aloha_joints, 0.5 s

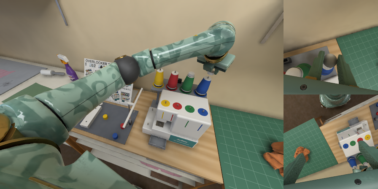R joints 154 29 -96 90 -94 144 -168, 323 -129 644, 0 0 -100, 0 100 0, 110. L joints 88 4 -65 69 75 -94 -112, 657 -28 382, 61 -20 -76, -32 -95 0, 27. Torso joints 365. Base. Head 30 45. Camera 127 40 645, 62 35 -70, 50 -87 0
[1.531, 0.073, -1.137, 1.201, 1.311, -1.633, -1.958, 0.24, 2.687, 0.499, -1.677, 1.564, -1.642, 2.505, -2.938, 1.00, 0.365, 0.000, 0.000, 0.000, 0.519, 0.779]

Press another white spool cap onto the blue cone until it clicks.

[1.495, 0.084, -1.153, 1.218, 1.274, -1.600, -1.957, 0.15, 2.687, 0.499, -1.677, 1.564, -1.642, 2.505, -2.938, 1.00, 0.365, 0.000, 0.000, 0.000, 0.518, 0.778]
